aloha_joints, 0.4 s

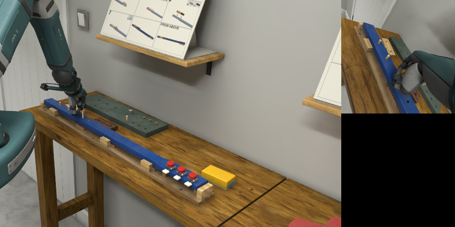R joints -76 41 112 -13 1, 178 557 921, 0 6 -100, 25 97 5, 0, tips 18 36 106, 19 54 108, 7 45 63. Torso joints 709. Base. Camera 486 -856 1547, 3 92 -39, 100 -1 5
[-1.335, 0.720, 1.956, -0.235, 0.018, 0.00, 0.018, 0.036, 0.106, 0.019, 0.054, 0.108, 0.007, 0.045, 0.063, 0.709, 0.000, 0.000, 0.000]

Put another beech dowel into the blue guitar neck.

[-1.335, 0.720, 1.955, -0.234, 0.018, 0.03, 0.018, 0.032, 0.107, 0.019, 0.057, 0.108, 0.007, 0.045, 0.063, 0.709, 0.000, 0.000, 0.001]
